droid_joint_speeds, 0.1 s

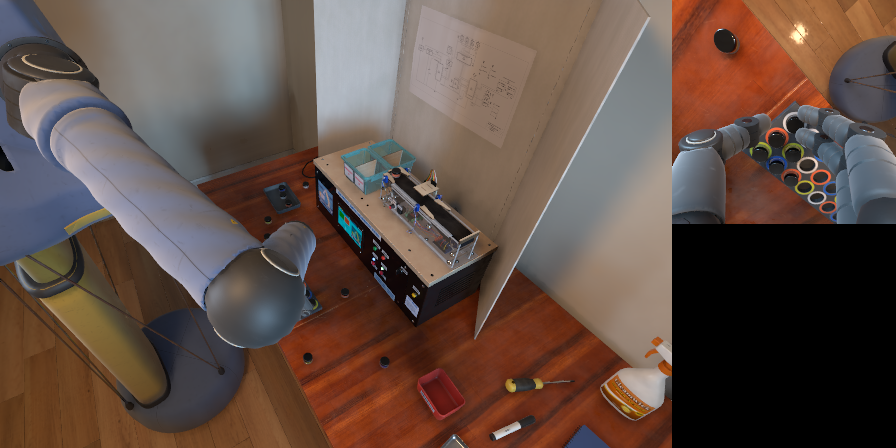R joints 66 81 -115 126 -49 -30 -3, 358 -488 79, 1 0 -100, -60 80 0, 30, tips 0 -27 176, 15 25 178, -15 26 178. Torso joints 897. Base. Camera 91 -1060 1077, 43 56 -71, 80 -60 1

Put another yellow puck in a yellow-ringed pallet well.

[-0.07, 0.32, 0.07, -0.21, 0.14, 0.25, -0.50, 0.80, 0.000, 0.000, 0.000, 0.000, 0.000, 0.000, 0.000, 0.000, 0.000, 0.000, 0.000, 0.000, 0.00]
